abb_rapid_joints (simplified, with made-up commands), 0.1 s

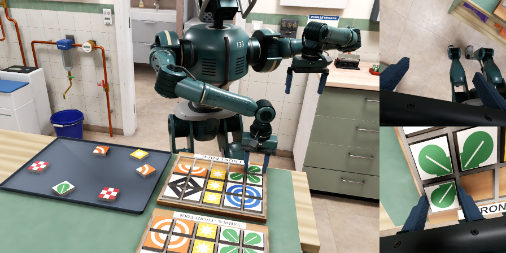R joints 91 10 -106 85 -88 75 101, 459 8 35, 1 -1 -100, -46 -89 0, 50. L joints 116 65 -91 129 -67 101 -126, 320 241 244, 0 1 -100, -22 -98 0, 110. Torso joints 408. Base. Camera 1247 -456 640, -85 25 -46, 26 96 3
T_ROB_R: MoveAbsJ [90.8,10.0,-105.7,84.5,-88.2,74.8,101.4], v10, fine, tool0;
T_ROB_R: g_MoveTo 50.0;
T_ROB_L: MoveAbsJ [116.0,64.8,-90.5,128.8,-66.7,101.0,-126.3], v10, fine, tool0;
T_ROB_L: g_MoveTo 110.0;
Set_torso [408.3];
Set_base [0.0,0.0,0.0];

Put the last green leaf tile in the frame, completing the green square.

T_ROB_R: MoveAbsJ [91.8,10.3,-105.0,85.1,-87.4,75.8,101.5], v50, fine, tool0;
Set_base [-0.2,-0.1,0.0];
